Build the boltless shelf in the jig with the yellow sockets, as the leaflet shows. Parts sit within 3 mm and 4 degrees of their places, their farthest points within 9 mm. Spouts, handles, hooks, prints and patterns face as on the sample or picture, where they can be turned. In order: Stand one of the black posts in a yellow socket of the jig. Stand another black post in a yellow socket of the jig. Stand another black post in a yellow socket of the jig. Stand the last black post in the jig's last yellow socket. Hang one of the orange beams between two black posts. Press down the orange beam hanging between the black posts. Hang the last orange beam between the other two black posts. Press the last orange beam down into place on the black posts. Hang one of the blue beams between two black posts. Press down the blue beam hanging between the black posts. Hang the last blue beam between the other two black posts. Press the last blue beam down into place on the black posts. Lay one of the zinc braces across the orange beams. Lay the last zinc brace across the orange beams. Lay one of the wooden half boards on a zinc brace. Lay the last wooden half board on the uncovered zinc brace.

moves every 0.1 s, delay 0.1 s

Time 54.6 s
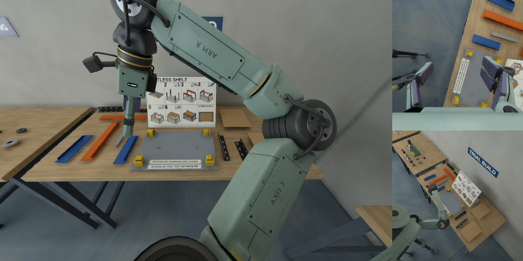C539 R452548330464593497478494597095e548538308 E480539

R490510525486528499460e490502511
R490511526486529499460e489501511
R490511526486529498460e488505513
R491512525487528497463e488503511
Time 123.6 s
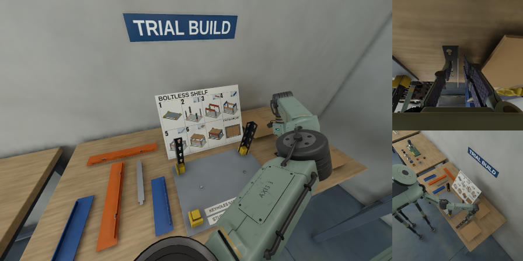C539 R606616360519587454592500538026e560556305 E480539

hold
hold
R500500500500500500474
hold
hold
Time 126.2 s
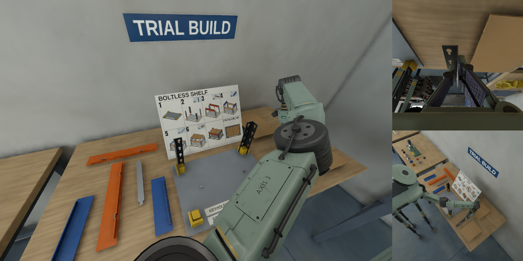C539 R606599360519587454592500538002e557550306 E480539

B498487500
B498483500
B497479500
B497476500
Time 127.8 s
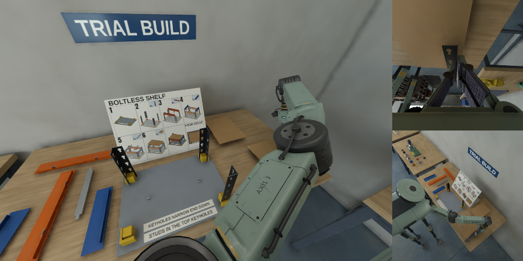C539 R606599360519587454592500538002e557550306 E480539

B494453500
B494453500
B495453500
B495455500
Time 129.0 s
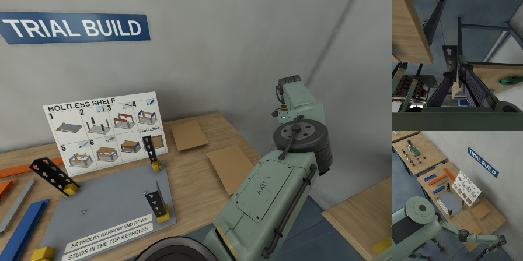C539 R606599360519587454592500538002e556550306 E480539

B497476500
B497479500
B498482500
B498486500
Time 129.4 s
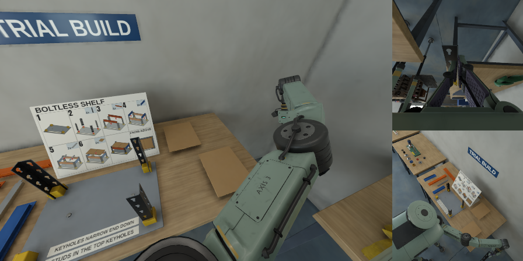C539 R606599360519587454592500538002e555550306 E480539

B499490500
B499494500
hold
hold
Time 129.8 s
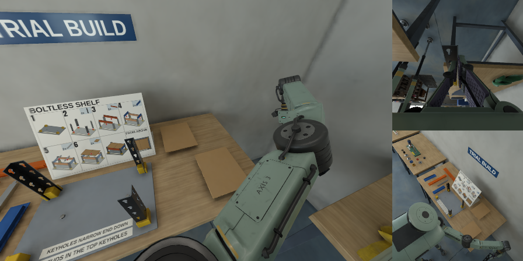C539 R606599360519587454592500538002e556550306 E480539

hold
E509500
E532501
E566501
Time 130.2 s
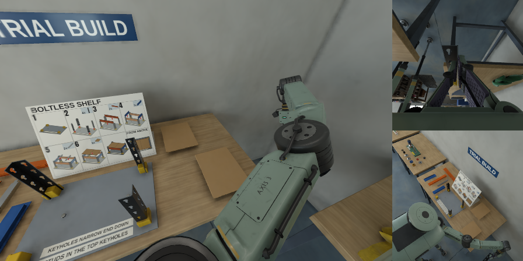C539 R607599358518587454593500537002e558550305 E481539

E601502
E628503
E642503
E642503
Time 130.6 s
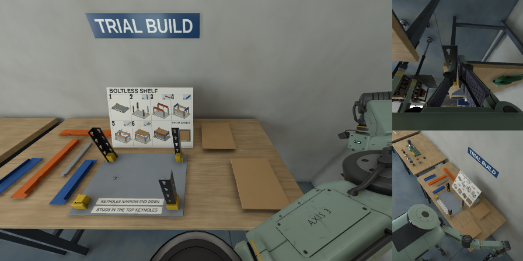C539 R648599305499587450600500497002e581550275 E504540

E626503
E597502
E560502
hold
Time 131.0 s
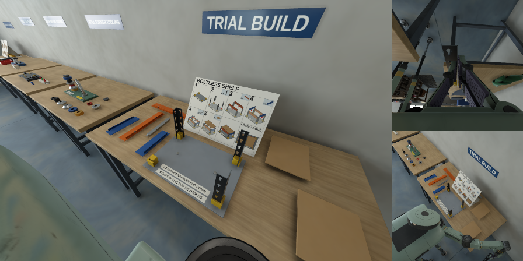C540 R663599222474587457586500449002e591550229 E534540

hold
hold
hold
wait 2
R495498506501498501500
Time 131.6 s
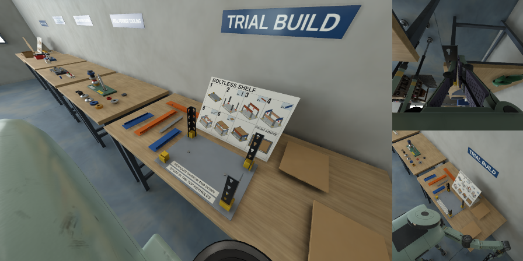C540 R662599211472587459582500443002e590550223 E537540

R490497514503495502500
R483494525506490502500
R477493533508487504500
R471491540510485505500e486488478
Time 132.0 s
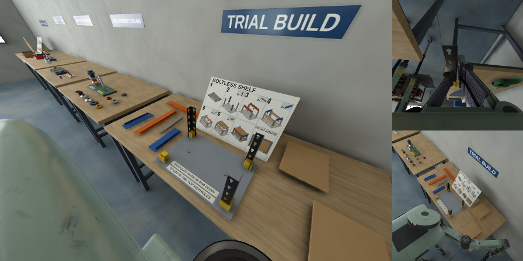C540 R658598216473588461586504450002e587546219 E537540

R468491543510484505500e489498477
R467490544510483505500e491502480
R465489545510483507500e494504486
R465489544511483507500e497502491
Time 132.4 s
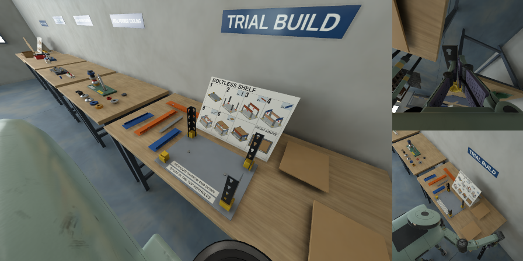C540 R646594234477591467595514473002e581542209 E537540

R465489543510483507500
R463489543510483507500
R463489543509484507500
R461489543509483508500
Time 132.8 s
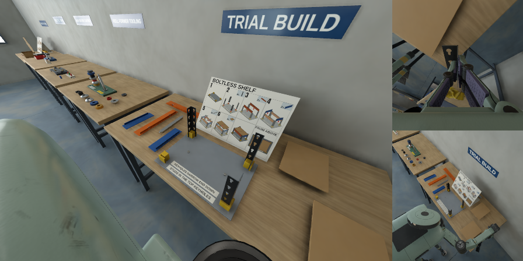C540 R631590252476594474597524499002e580542207 E537540

R461489541509483508500
R459488541509482508500
R460488539509483508500
R459488539509483508500
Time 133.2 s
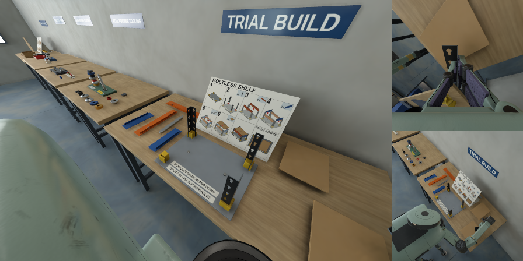C540 R613585271473594480590532529002e581542209 E537540

R458488539508483509500
R458488537508483509500e508501517
R456488537508482509500
R455488535508483509500
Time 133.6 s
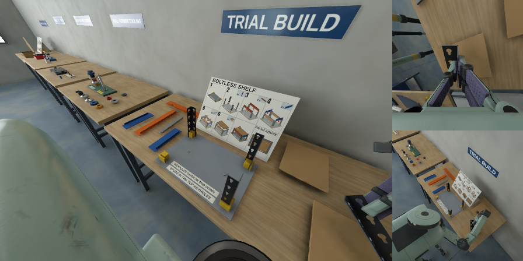C540 R596580286467593484576537554002e585543215 E537540

R454488534507483510500
R454488533507482510500
R454488532507482510500e509502529
R453488531507482510500e508502530
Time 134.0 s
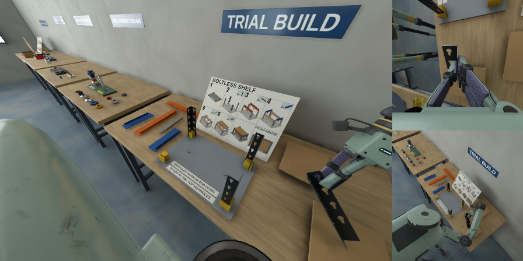C540 R579576299460590484557538572002e588544223 E537540

R452488530507482511500e508503534
R451488529507482511500
R450488528506481512500
R450488526506481512500
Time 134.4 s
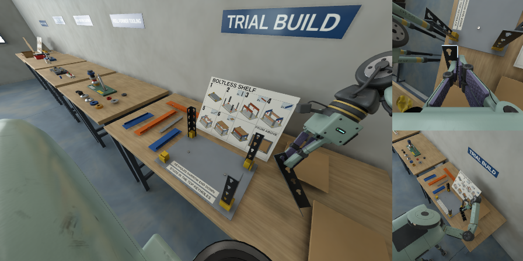C540 R557570312452585480527536589002e592546241 E537540

R449488526506481512500e502506546
R448488524505480513500e499505548
R448488523504480513500
R448488521504480513500
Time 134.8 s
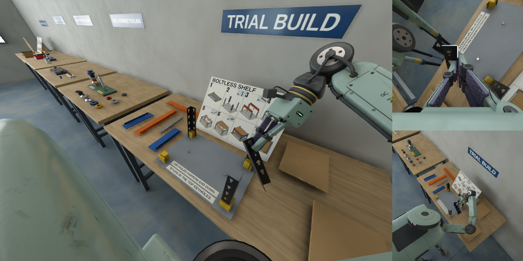C540 R539566321445579473499532595002e593548255 E537540

R447487520504479514500
R448488519503479515500e485510555
R447488519503478516500
R446488518502478516500
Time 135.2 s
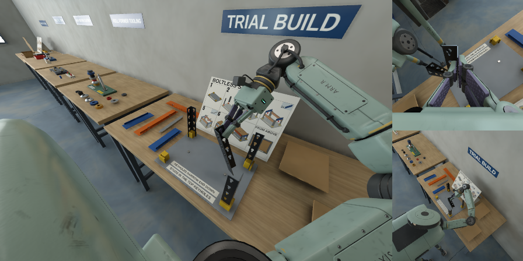C540 R518561330441570460466523591002e589552278 E537540

R447488517502478516500
R449489517501479515500e463510555
R448490519500481514500e457507553
R448494522500485511500e454505548
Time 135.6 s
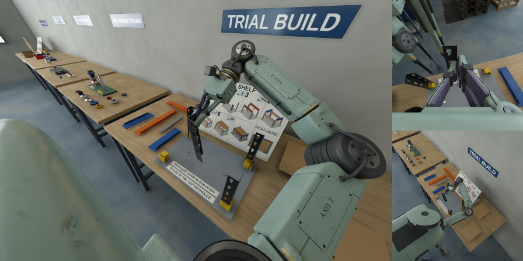C540 R493556339443557440432508573002e571557309 E537540

R453497522500490508500e457504538
R471499514500495504500
R489499505
hold
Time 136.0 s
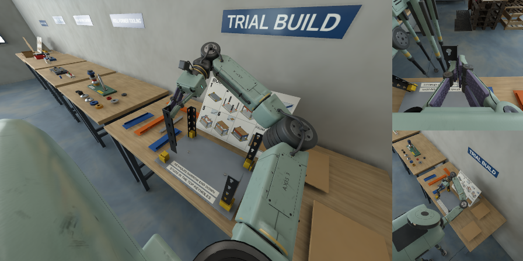C540 R478554345447551433422502563002e559558319 E537540

hold
R501500500
hold
R502500500
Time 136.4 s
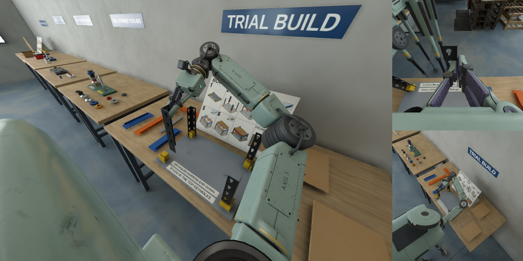C540 R477554346446551433423502563002e559558319 E537540

hold
R501500500
hold
hold
R482502510500499501500
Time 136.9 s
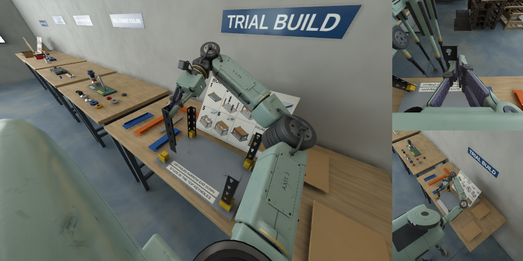C540 R478554346446552433423502563002e559558319 E537540

R465506520500498502500
R461514523
R471521518
R483525510500500500500e488509508
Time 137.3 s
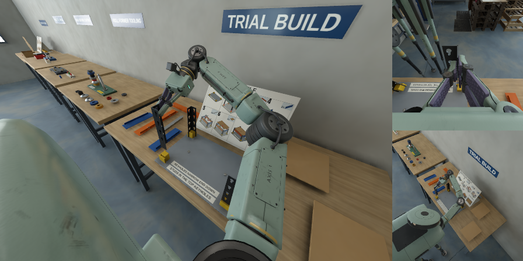C540 R465559354447551432421500562002e547561327 E537540

R491526505
R496523504
R499517503
R501497503
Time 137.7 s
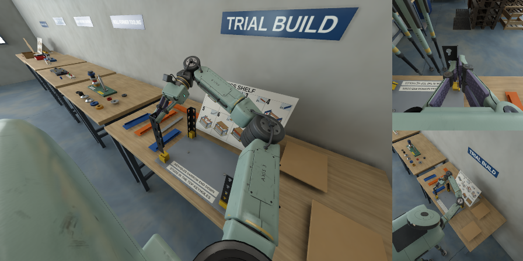C540 R463567355447552432421500562002e547564329 E537540

R500493503499500500500
hold
hold
hold
R498501501e501494498
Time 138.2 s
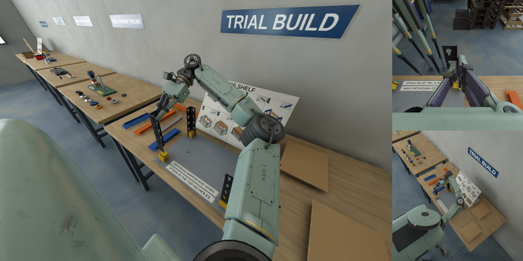C540 R463565355447551433422500562002e546563328 E537540

Re502491497
Re502487496
R499500501500500500500e501488497
Re501491497
